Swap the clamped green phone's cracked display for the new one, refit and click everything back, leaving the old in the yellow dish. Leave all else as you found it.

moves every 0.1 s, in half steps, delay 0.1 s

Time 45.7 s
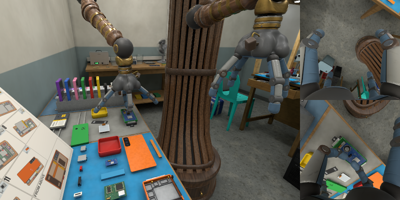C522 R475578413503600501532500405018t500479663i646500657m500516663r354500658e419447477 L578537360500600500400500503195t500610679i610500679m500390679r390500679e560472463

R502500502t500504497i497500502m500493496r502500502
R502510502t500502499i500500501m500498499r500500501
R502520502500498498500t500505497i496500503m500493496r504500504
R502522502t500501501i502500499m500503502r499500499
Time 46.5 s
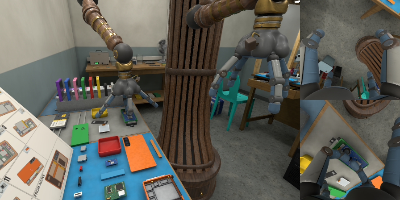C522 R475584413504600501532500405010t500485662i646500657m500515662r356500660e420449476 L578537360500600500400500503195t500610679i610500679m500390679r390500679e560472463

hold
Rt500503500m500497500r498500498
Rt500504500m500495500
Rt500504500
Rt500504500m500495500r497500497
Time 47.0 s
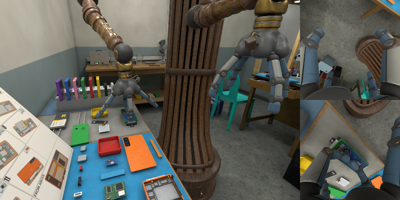C522 R475584413504600501532500405005t500488662i646500658m500512663r357500661e420449476 L578537360500600500400500503195t500610679i610500679m500390679r390500679e560472463

Rt500504500m500495500
Rt500504500
R500498502t500499500m500499499
Rt500502498i498500502m500496496r498500498
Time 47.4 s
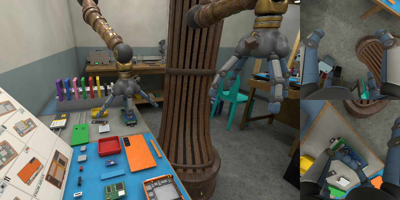C522 R475583413504600501532500405000t500491663i646500658m500509664r358500661e420449476 L578537360500600500400500503195t500610679i610500679m500390679r390500679e560472463

Rt500502497i493500506m500495495r502500502
Rt500503498i491500508m500495496r505500504
R502498502i491500507r506500504
R502494502i493500505r506500504
R502490502i495500503r506500504
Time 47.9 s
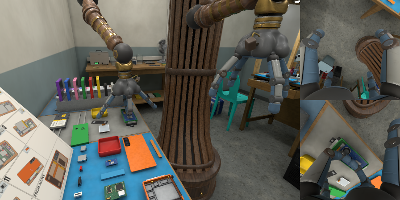C522 R475584413504600501532500405000t500491662i638500665m500509663r363500666e420449476 L578537360500600500400500503195t500610679i610500679m500390679r390500679e560472463

R502486502r508500505
R498484498i503500498r508500505
R484482488
R466484474r505500503
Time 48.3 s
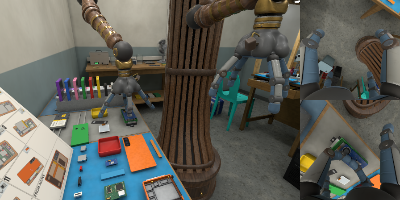C522 R475581413504600501532500405000t500491663i628500672m500509663r372500671e419448476 L578537360500600500400500503195t500610679i610500679m500390679r390500679e560472463

R443490455
R427496441
R420498434e501496480
R416498435e508512487
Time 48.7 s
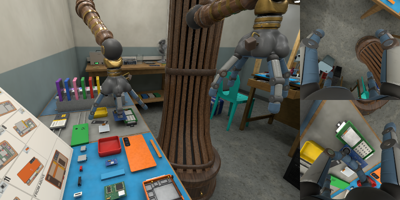C522 R463579404504600501532500405000t500491663i631500670m500509663r376500674e418443472 L578537360500600500400500503195t500610679i610500679m500390679r390500679e560472463

R417498437
R421498436
R423498438
R428498443
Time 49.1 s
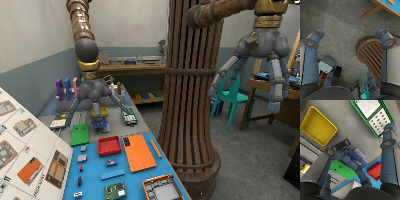C522 R445580389504600502533500405000t500491663i631500670m500509663r377500674e419444466 L578537360500600500400500503195t500610679i610500679m500390679r390500679e560472463

R444498457
R466496472
R484496488
hold
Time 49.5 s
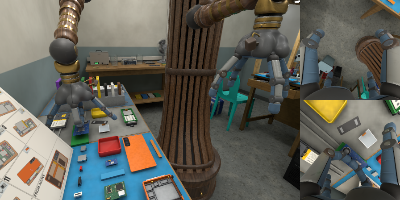C522 R432580379504600502533500405000t500491663i631500670m500509663r377500674e421445460 L578537360500600500400500503195t500610679i610500679m500390679r390500679e560472463

hold
hold
hold
hold
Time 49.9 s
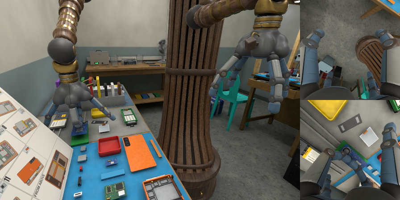C522 R431580378504600501533500405000t500491663i631500670m500509663r377500674e421445460 L578537360500600500400500503195t500610679i610500679m500390679r390500679e560472463

hold
R500508498505496503500
R499518496511494505500e522508451
R501522496510494503500
R500518498506494503500
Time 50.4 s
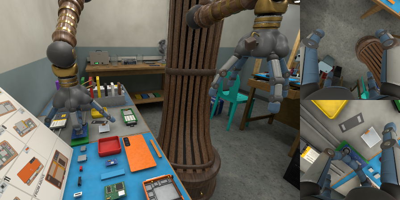C522 R431583378502600506535505407000t500491663i631500670m500509663r377500674e423445455 L578536360500600500400500503195t500610679i610500679m500390679r390500679e560472463

R503510504
hold
R503498504
hold
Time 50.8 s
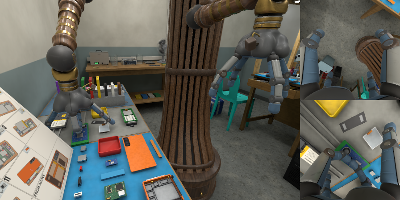C522 R431585378501600508537507407000t500491663i631500670m500509663r377500674e425447452 L578537360500600500400500503195t500610679i610500679m500390679r390500679e560472463

Ri501500499m500497498r501500500
Rt500501499m500499499
Rt500499500i501500500m500501500r499500500
Rt500498500m500502500r499500500
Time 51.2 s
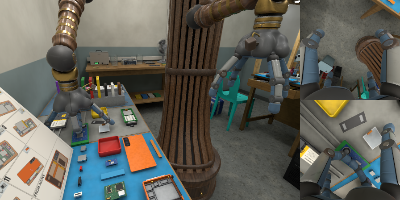C522 R431585378501600508537507407000t500491663i628500672m500509663r378500674e425447452 L578537360500600500400500503195t500610679i610500679m500390679r390500679e560472463

Rt500497500m500503500
Rt500495500i505500497m500505500r495500497
Ri510500493m500506500r487500491
Rt500497500i512500491r486500490
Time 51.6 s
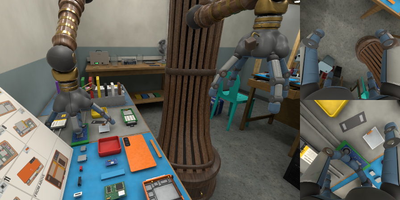C522 R431585378501600508537507407006t500486662i632500669m500512662r374500673e425447452 L578537360500600500400500503195t500610679i610500679m500390679r390500679e560472463

Rr486500490
Ri507500494r489500492
Rr492500494
Ri503500497
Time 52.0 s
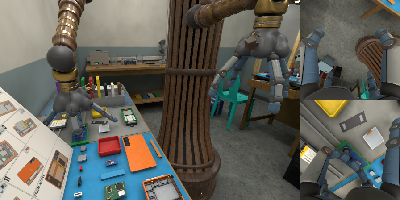C522 R431585378501600508537507407012t500485662i643500660m500516662r357500660e425447452 L578537360500600500400500503195t500610679i610500679m500390679r390500679e560472463

Rr498500498
R502492502
R503486504i504500497
R507474509r498500498
